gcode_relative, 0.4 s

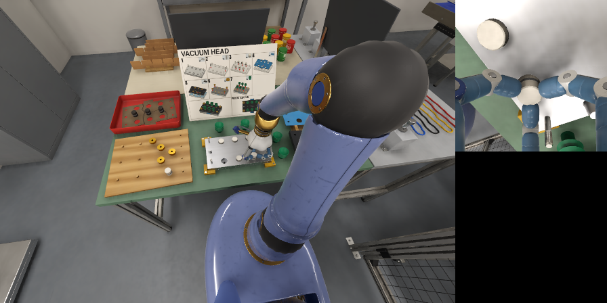R 355 -21 32, -4 7 -100, 50 -86 -8, 19, tips 0 -19 132, 15 8 132, -15 8 132. Base. Head -9 57. Camera 9 141 635, 53 -8 -84, -15 -99 0

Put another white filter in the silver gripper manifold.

G91 G1 X-0.6 Y1.3 Z-6.4 A-3.3 B-1.9 C0.1 S4.3
M100 (index) 1.1 0.0 0.6
M100 (middle) 1.0 -1.0 -0.5
